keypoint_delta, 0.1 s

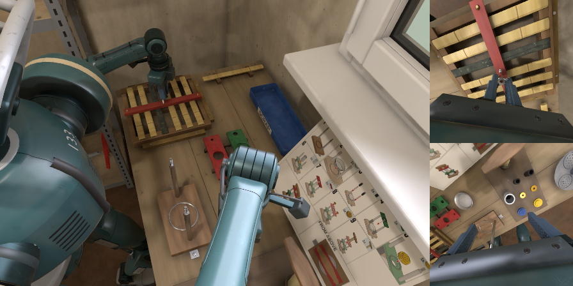R 57 573 226, 0 100 0, -2 0 -100, 110. L -168 757 784, 0 100 0, 22 0 98, 16. Base. Camera 845, 1 80 60, 100 -1 0

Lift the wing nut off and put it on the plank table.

R500500500 L522497504499500484501500517 B500500500
